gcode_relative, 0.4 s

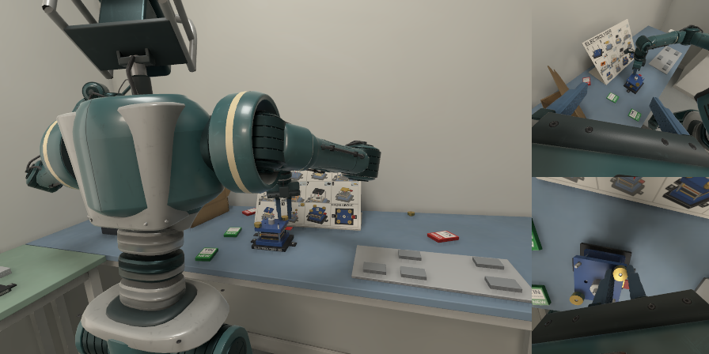R 457 -130 91, 0 0 -100, 41 -91 0, 23. L 330 230 428, 48 -67 -56, -85 -51 -12, 110. Base. Camera -403 -414 419, 91 36 -20, 35 -93 -8

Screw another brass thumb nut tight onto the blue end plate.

T1 G91 G1 X0.4 Y-0.2 Z-0.1 A-0.1 B0.1 C-38.3 S0.3
